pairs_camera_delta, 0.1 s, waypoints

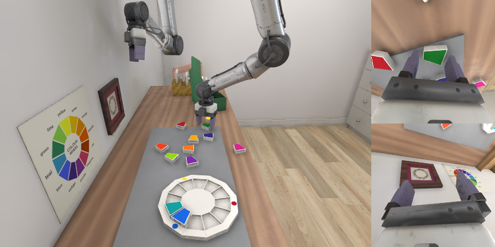R -200 -270 872, -4 98 18, 42 18 -89, 94. L 99 -1 1042, 4 89 45, 87 19 -45, 58. Base. Camera 514, -4 -89 -45

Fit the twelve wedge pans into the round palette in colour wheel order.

R: position x=+0 y=+1 z=+0 | L: position x=+0 y=+7 z=+4 rotation rx=+0.0 ry=-0.1 rz=+0.0 grip=-10 | base forward=+0 left=+0 turn_left=+0.0
